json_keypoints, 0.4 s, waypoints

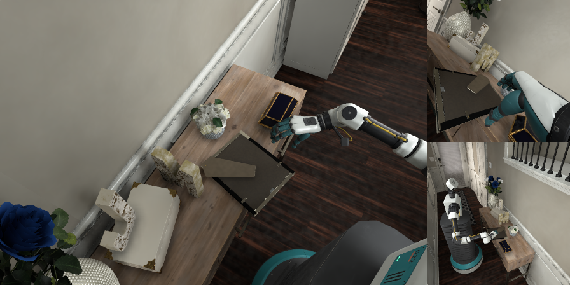R 467 -278 892, 32 44 -84, 60 60 54, 82, tips 15 -3 125, 21 93 126, 4 94 126, -13 94 122, -28 96 106. Base. Camera 248 256 1798, 39 -34 -86, -72 -69 -6
{"arm": {"points": [428.8, -330.7, 993.1, 436.7, -308.5, 864.8, 497.5, -247.6, 919.8], "thumb": [15.4, -3.4, 124.6], "index": [20.7, 93.4, 125.8], "middle": [3.6, 94.1, 125.7], "ring": [-12.6, 94.4, 121.6], "little": [-27.9, 96.4, 106.3]}, "base": [0.0, 0.0, 0.000]}

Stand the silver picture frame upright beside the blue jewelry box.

{"arm": {"points": [339.0, -267.1, 955.8, 370.0, -217.6, 842.5, 391.9, -163.0, 904.9], "thumb": [14.5, 6.6, 124.2], "index": [20.7, 85.0, 125.3], "middle": [3.7, 85.0, 125.1], "ring": [-12.6, 87.5, 121.6], "little": [-27.0, 86.0, 109.3]}, "base": [-0.1, 0.2, -0.001]}
